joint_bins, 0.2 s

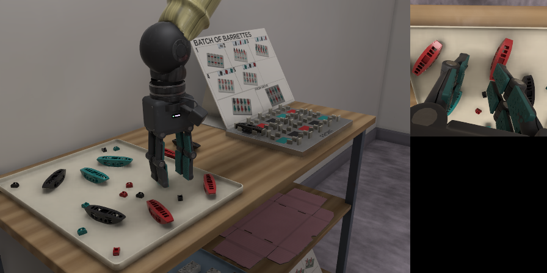R joints 127 13 42 118 -66 -45 101, 597 15 85, 0 -1 -100, 38 93 -1, 40. Torso joints 597. Base. Camera 157 535 411, 53 -77 -35, -82 -57 -1

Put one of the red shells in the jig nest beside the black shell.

126 118 132 125 127 129 138 91 128 128 128 128
